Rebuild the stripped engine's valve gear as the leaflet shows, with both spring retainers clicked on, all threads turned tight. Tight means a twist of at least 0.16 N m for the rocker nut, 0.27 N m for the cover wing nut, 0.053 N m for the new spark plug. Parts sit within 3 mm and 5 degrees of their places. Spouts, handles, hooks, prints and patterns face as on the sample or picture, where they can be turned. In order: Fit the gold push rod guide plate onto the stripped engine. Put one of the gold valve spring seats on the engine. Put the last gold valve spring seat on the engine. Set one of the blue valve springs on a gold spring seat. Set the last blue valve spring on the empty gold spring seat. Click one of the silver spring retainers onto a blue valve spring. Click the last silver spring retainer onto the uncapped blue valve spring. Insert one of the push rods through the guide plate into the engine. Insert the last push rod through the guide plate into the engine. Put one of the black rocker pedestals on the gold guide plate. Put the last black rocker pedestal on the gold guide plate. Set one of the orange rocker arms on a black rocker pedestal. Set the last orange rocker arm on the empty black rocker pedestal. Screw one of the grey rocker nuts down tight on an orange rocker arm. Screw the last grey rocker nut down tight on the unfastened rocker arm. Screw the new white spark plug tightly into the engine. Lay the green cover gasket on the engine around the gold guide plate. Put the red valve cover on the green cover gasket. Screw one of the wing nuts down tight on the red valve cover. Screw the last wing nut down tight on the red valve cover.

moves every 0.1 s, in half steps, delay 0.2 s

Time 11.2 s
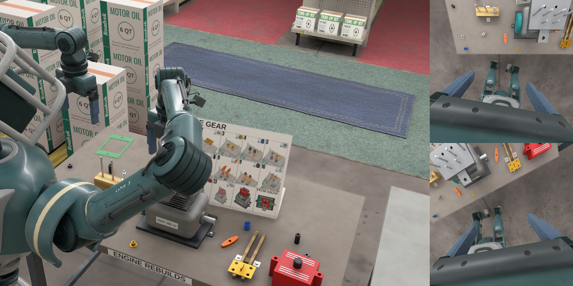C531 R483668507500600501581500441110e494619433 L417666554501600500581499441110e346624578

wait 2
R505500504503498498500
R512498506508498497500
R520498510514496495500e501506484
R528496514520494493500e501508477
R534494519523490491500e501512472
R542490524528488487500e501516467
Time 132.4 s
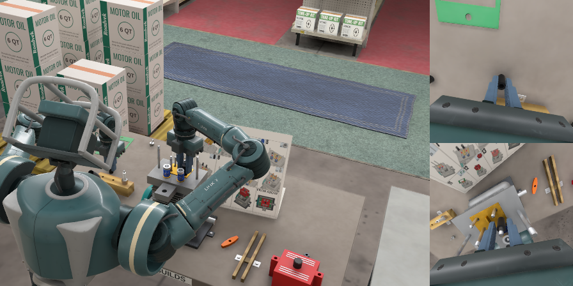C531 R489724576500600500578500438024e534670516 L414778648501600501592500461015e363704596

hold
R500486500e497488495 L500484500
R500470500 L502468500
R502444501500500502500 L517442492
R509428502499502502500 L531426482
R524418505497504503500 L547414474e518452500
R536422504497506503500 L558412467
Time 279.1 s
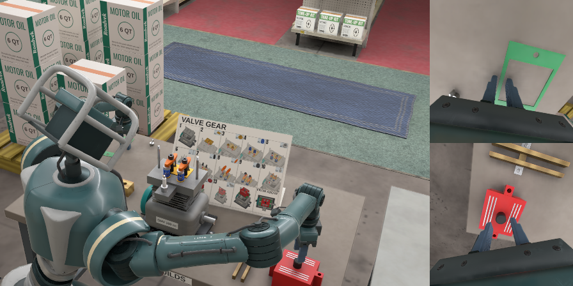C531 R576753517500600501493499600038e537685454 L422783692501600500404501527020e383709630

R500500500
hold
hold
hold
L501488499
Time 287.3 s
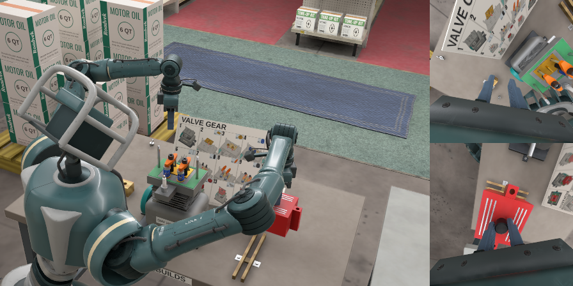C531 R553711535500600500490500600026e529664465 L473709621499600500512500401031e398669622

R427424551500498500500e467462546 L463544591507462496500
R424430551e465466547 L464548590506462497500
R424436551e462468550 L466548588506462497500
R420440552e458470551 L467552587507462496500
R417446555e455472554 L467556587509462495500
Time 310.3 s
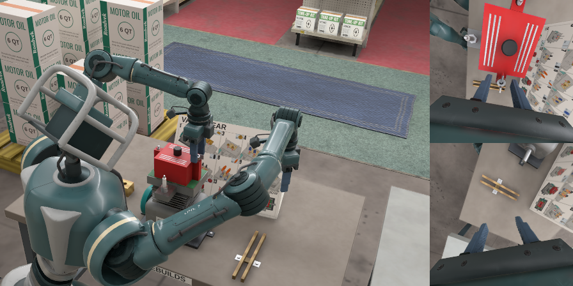C531 R559710544500600500471500596060e529667477 L499709571501600500541500591032e426644590

hold
hold
hold
L500500500500526500500e501502501
L500500500501570501500
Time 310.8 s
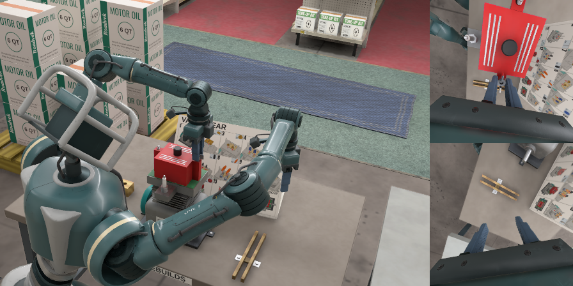C531 R559710544500600500471500596060e529667477 L499709571501600500541500591017e426644590

L500500500501604501500
L500502500500614500500e506528533
L500502500500616500500
L500502500500616500500
L500502500500616500500e508528526
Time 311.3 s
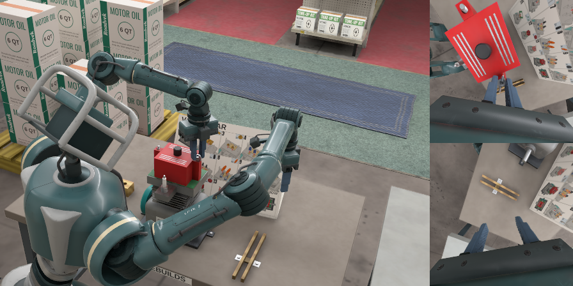C531 R559710544500600500471500596060e529667477 L499709571501600500596499530017e428650597

L500502500500616500500
L500502500500616500500
L500502500500616500500e508526520
L499502499500616500500
L499502499501616499500
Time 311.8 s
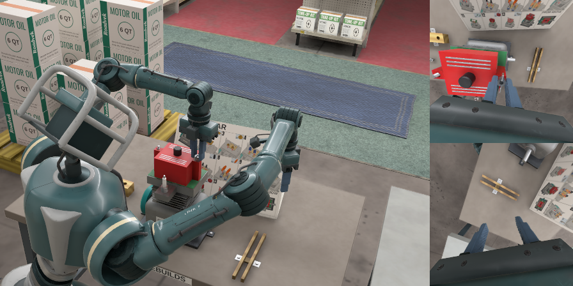C531 R559710544500600500471500596060e529667477 L499709571501600500573499432017e430658603

L499502499500616500500e510526513
L499502499501616501500
L500502500501616501500
L500502500501616501500e510524510
L500502500501616501500
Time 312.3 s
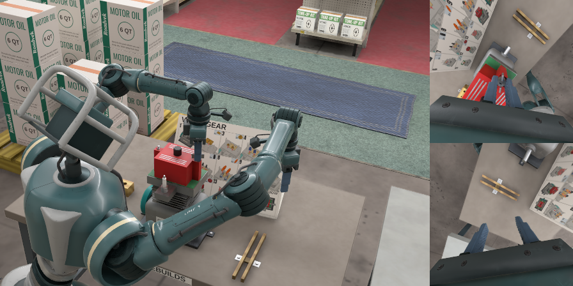C531 R559710544500600500471500596060e529667477 L499709571501600500478500402017e433665607

L500502500501616501500e508520509
L500502500501616499500
L500502500501616499500
L500502500501616501500e507520504
L500502500503618500500
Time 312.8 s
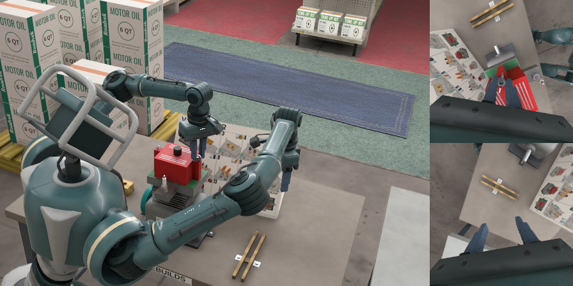C531 R559710544500600500471500596060e529667477 L499709571501600499405501470017e436671609

L500502500501618499500e507518504
L500502500500616500500e500500500
L500502500500616500500
L500502500500616500500e501506501
L500502500501616501500e499496499
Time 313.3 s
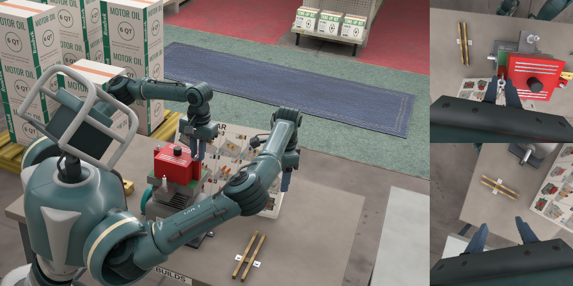C531 R559710544500600500471500596060e529667477 L499709571501600500427501568017e437674609

L500502500501616499500e500496500
L500502500500616500500
L500502500501616501500e510518502
L501502499501592501500
L501502499500548500500
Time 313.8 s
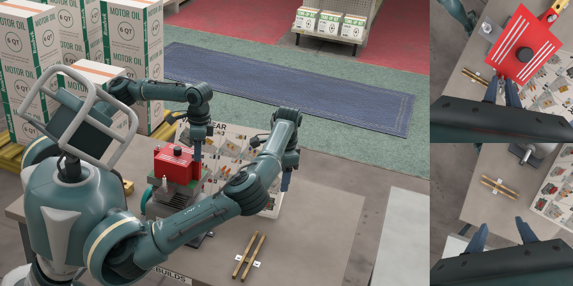C531 R559710544500600500471500596060e529667477 L499709571501600500522500598017e437675610

hold
hold
L501502499501500499528
hold
L500500500
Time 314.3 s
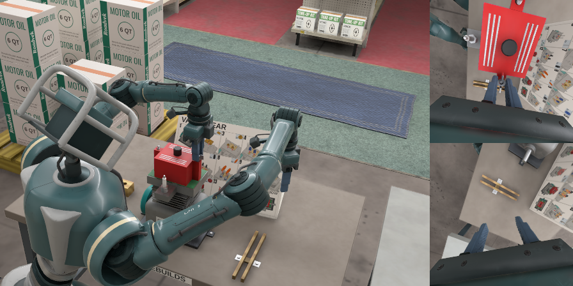C531 R559710544500600500471500596060e529667477 L499709571501600500542500591022e438677610

hold
hold
hold
L500500500500492500500
L500500500500452500500
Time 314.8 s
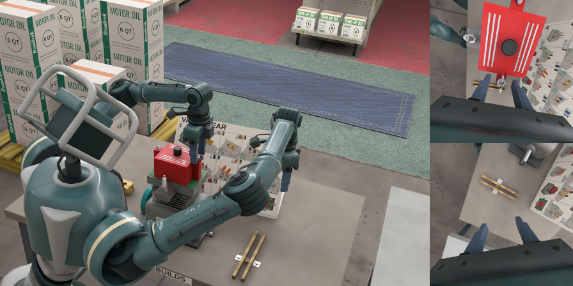C531 R559710544500600500471500596060e529667477 L499709571502600500542499591045e438677610

L500500500499410501500e492482497
L500500500499390501500
L500498500499384499500
L500500500499384499500e490478496
L500500500500384500500
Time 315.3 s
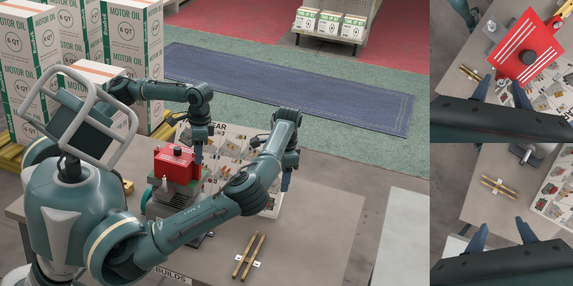C531 R559710544500600500471500596060e529667477 L499709571501600500470501595045e437673609

L500500500500384500500e490476493
L500500500500384500500
L500500500500384500500e490476493
L500500500500384500500
L500500500500384500500e490474490
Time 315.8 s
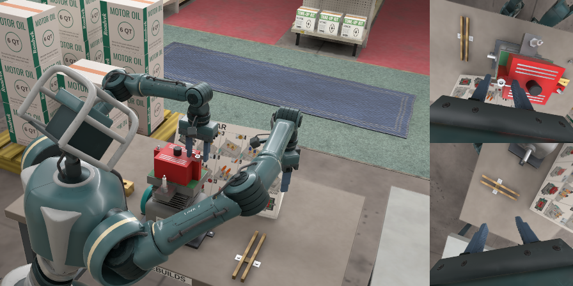C531 R559710544500600500471500596060e529667477 L499709571501600500402501521045e434667608

L500500500499384499500
L500498500499384499500e488472487
L500500500500384500500
L500500500500384500500e490472484
L500500500499384499500
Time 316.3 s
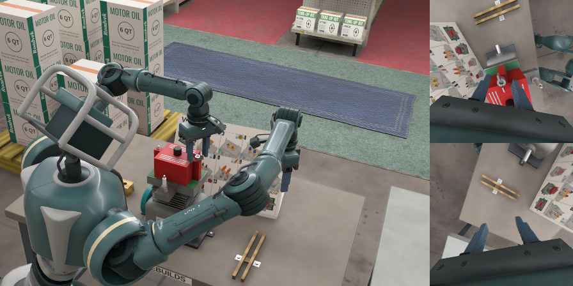C531 R559710544500600500471500596060e529667477 L499709571501600500433501426045e431661605

L500500500499384499500e488472481
L500500500499384501500
L500498500499384501500e491470476
L500498500499386499500
L500500500500384500500e489470474
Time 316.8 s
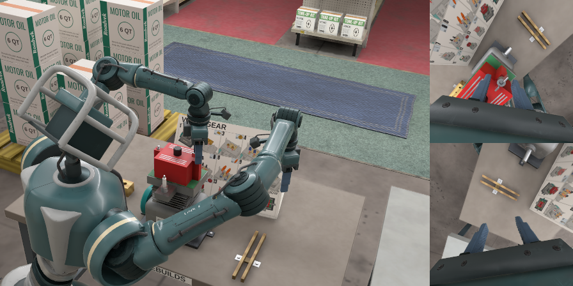C531 R559710544500600500471500596060e529667477 L499709571501600500531500405045e429653600

L500502500500384500500
L500500500500384500500e495486486
L500500500499386499500e497496497
L500500500499386499500e499498499
L500500500500384500500e499498499
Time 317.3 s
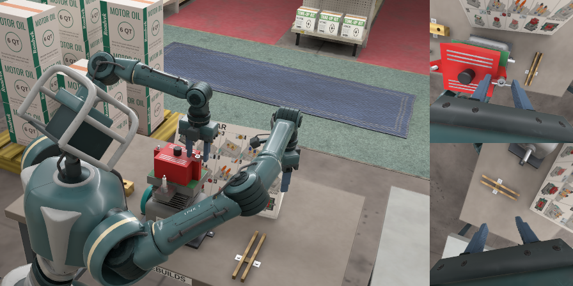C531 R559710544500600500471500596060e529667477 L499709571501600500598499478045e427648595

L500500500500384500500
L500500500500384500500
L500498500500384500500e492474466
L500498500499392499500
L500500500499430499500
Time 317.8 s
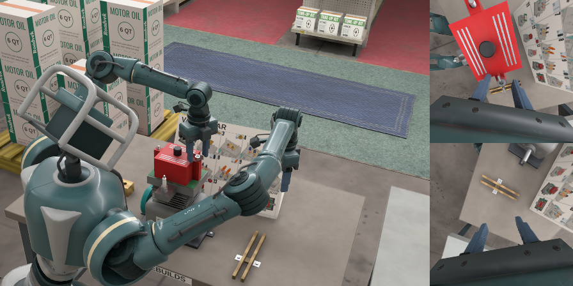C531 R559710544500600500471500596060e529667477 L499709571501600500567499574045e427645591

hold
hold
L500500500500500500460
L500500500500500500460
L500500500500500500460
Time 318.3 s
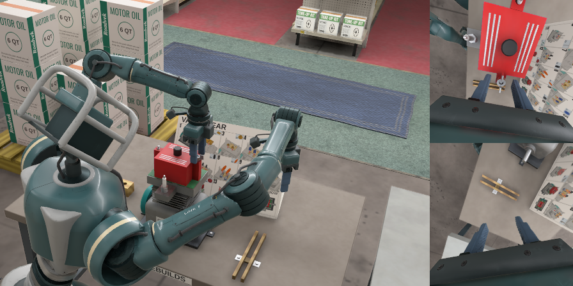C531 R559710544500600500471500596060e529667477 L499709571502600500541500591045e426643588

L500500500500502500464
hold
hold
hold
hold
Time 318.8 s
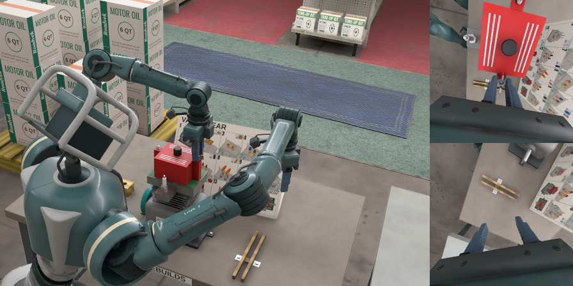C531 R559710544500600500471500596060e529667477 L499709571502600500542500591017e426643588

L500500500500506500500
L500500500501546501500e503508511
L500500500501590501500
L500500500500612500500e506524533
L500500500500614500500
L500500500500614500500
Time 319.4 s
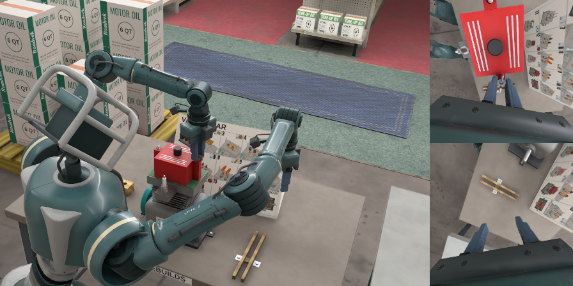C531 R559710544500600500471500596060e529667477 L499709571501600500582499557017e427647593

L500500500500616500500e508530528
L500500500500616500500
L500500500500616500500e508526523
L500500500500616500500
L500500500501616499500
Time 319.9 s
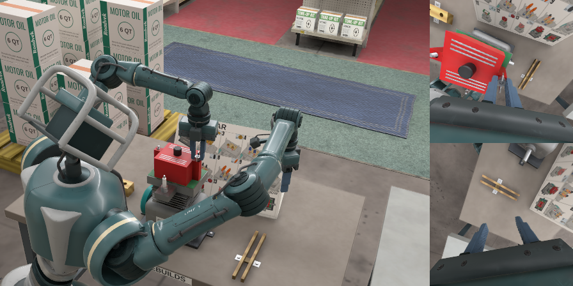C531 R559710544500600500471500596060e529667477 L499709571501600499591499458017e429654600

L500500500501616499500e508526517
L500500500501616501500
L500500500501616501500e510524513
L500500500501616501500
L500500500501616499500e508522511
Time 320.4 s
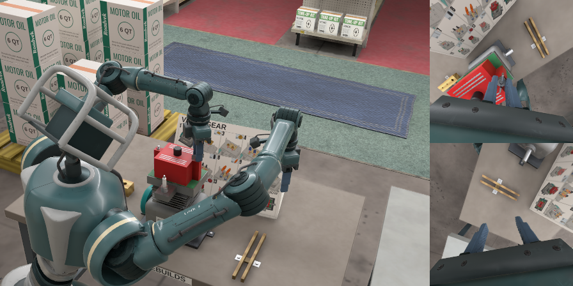C531 R559710544500600500471500596060e529667477 L499709571501600500509499400017e432661605

L500500500501616499500
L500500500503616500500
L500500500503616500500e510522507
L500500500503616500500
L500500500500616500500e508518506
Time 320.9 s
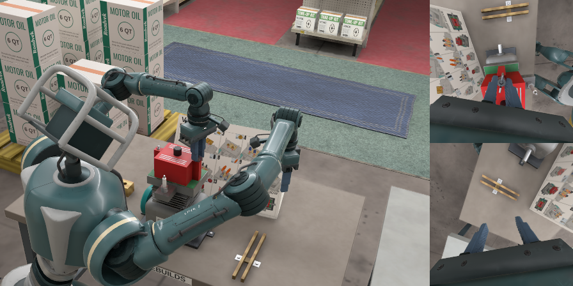C531 R559710544500600500471500596060e529667477 L499709571501600500418501442017e434668608

L500500500500616500500
L500500500500616500500
L500500500500616500500e507520504
L500502500501616499500e500502500
L500502500501616499500e499496499
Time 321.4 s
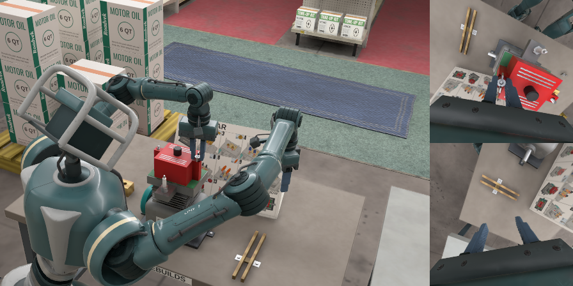C531 R559710544500600500471500596060e529667477 L499709571501600499409501542017e437674610

L500502500500616500500
L500502500501618501500e503502500
L500502500501616501500e499494499
L500500500500616500500
L500500500500608500500e507514502
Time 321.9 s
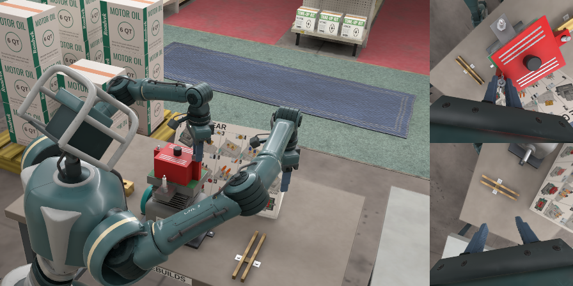C531 R559710544500600500471500596060e529667477 L499709571501600500491501600017e437674610

L500500500501570499500
L501500499501528499500
hold
hold
L500500500500500500528
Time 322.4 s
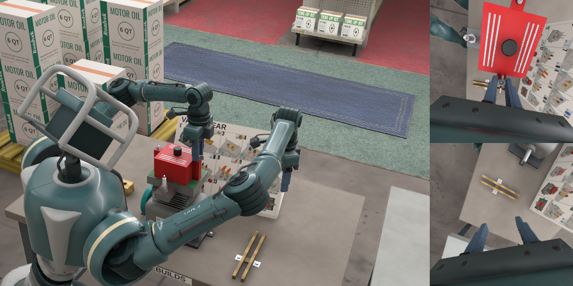C531 R559710544500600500471500596060e529667477 L499709571501600499542500591017e437676610

hold
hold
hold
hold
hold
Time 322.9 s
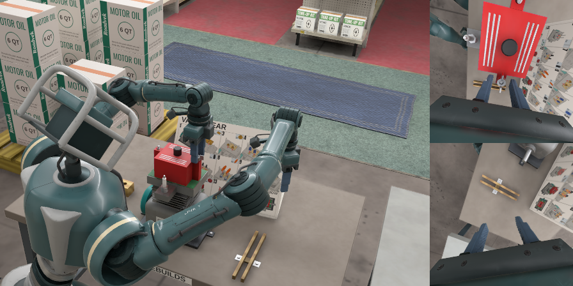C531 R559710544500600500471500596060e529667477 L499709571501600499542500591045e437676610

L500500500500492500500
L500500500500452500500
L500500500500410500500e493482496
L500500500500388500500
L500500500500384500500e492478494
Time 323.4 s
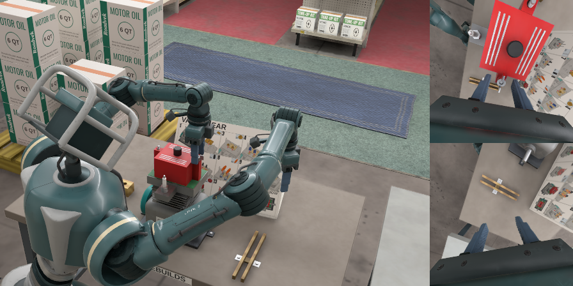C531 R559710544500600500471500596060e529667477 L499709571501600500511500599045e437674610

L500500500500384500500
L500500500500384500500e492476494
L500500500499384499500
L500500500499384499500e487474493
L500502500499384501500
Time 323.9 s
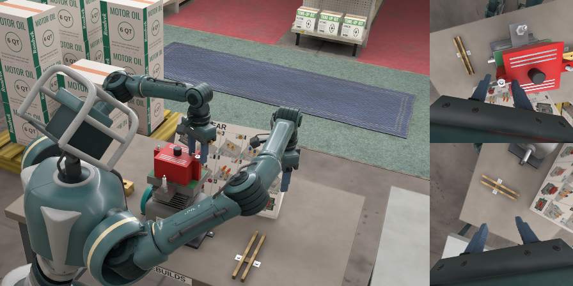C531 R559710544500600500471500596060e529667477 L499709571502600500419501559045e434669608

L500500500500384500500e492474489
L500500500500384500500
L500498500499384499500e490474487
L500500500500384500500
L500500500500384500500e490472484
